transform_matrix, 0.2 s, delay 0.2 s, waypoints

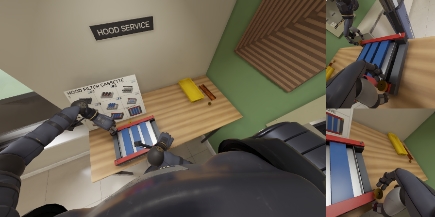R 279 -72 85, 0 0 -100, 77 -64 0, 35, tips 15 22 124, 24 72 125, 6 72 125, -10 40 66, -21 39 59. L 454 220 84, 0 0 -100, 64 77 0, 35, tips 15 -22 125, 24 -72 126, 6 -72 125, -10 -40 66, -22 -39 59. Base. Head -18 58. Camera 115 -21 747, 50 -16 -85, -31 -95 0
right matrix: 0.642 0.767 0.004 0.279 0.767 -0.642 0.000 -0.072 0.002 0.003 -1.000 0.085; gripper: 0.035; thumb: 0.015 0.022 0.124; index: 0.024 0.072 0.125; middle: 0.006 0.072 0.125; ring: -0.010 0.040 0.066; little: -0.021 0.039 0.059
left matrix: -0.767 0.641 0.001 0.454 0.641 0.767 0.001 0.220 0.000 0.001 -1.000 0.084; gripper: 0.035; thumb: 0.015 -0.022 0.125; index: 0.024 -0.072 0.126; middle: 0.006 -0.072 0.125; ring: -0.010 -0.040 0.066; little: -0.022 -0.039 0.059
base: 0.000 0.000 0.000
head: -0.315 1.013

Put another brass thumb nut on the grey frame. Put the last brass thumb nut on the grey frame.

right matrix: 0.640 0.769 0.004 0.288 0.769 -0.640 0.000 -0.075 0.002 0.003 -1.000 0.105; gripper: 0.036; thumb: 0.015 0.021 0.124; ring: -0.010 0.039 0.065
left matrix: -0.769 0.639 -0.004 0.455 0.639 0.769 0.004 0.220 0.005 0.001 -1.000 0.113; index: 0.024 -0.073 0.126; ring: -0.010 -0.041 0.066; little: -0.021 -0.040 0.059
base: 0.000 0.000 -0.001
head: -0.318 1.011
